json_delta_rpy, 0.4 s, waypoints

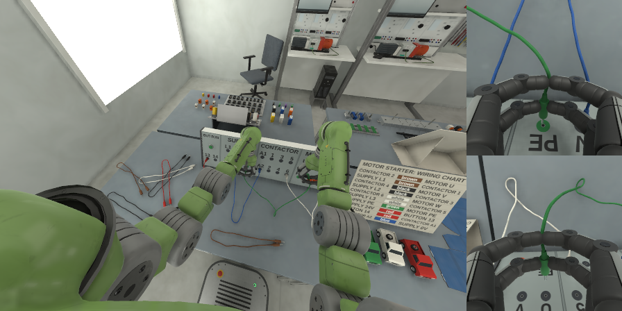R 535 -216 1055, -17 0 -98, 0 100 0, 0, tips 18 -7 129, 18 5 128, -18 11 131, -18 -11 131. L 580 72 936, -17 0 -98, -3 100 1, 0, tips 18 11 130, 18 -3 130, -18 -11 133, -18 11 133. Base. Head 14 50. Camera 109 19 1662, 62 16 -77, 25 -97 0

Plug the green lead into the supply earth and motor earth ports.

{"right": {"position": {"x": 0.3, "y": -0.1, "z": -0.1}, "thumb": {"thumb_x": 0.0, "thumb_y": 6.9, "thumb_z": -4.3}, "index": {"index_x": 0.0, "index_y": -10.2, "index_z": -6.4}, "middle": {"middle_x": 0.0, "middle_y": -17.7, "middle_z": -10.4}, "ring": {"ring_x": 0.0, "ring_y": 17.7, "ring_z": -10.5}}, "left": {"position": {"x": 12.8, "y": -0.2, "z": -9.2}, "rotation": {"roll": -0.1, "pitch": 0.0, "yaw": 0.6}, "thumb": {"thumb_x": 0.2, "thumb_y": -8.3, "thumb_z": -5.4}, "index": {"index_x": 0.0, "index_y": 13.0, "index_z": -9.0}, "middle": {"middle_x": 0.0, "middle_y": 21.4, "middle_z": -13.6}, "ring": {"ring_x": 0.0, "ring_y": -21.7, "ring_z": -13.3}}}
